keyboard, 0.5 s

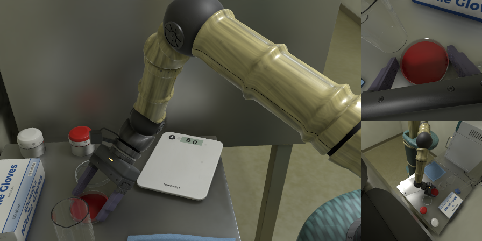R -199 627 574, -56 64 -53, -68 0 73, 88. Camera 647, 0 58 82, 100 0 0

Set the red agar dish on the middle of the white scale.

> f3 x6
